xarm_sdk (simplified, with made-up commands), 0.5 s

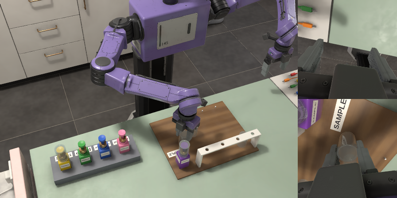R 551 -177 919, 0 0 -100, -89 -46 0, 38. L 432 339 981, 0 0 -100, 0 -100 0, 94. Base. Camera 1214 -629 1971, -62 28 -73, 41 91 0
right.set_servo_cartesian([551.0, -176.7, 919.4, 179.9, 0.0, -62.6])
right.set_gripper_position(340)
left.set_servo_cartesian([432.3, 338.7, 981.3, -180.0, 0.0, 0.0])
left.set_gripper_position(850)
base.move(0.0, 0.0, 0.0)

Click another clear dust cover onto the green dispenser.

right.set_servo_cartesian([547.8, -195.8, 967.4, 179.9, 0.0, -62.6])
right.set_gripper_position(251)
base.move(0.0, 0.1, 0.0)
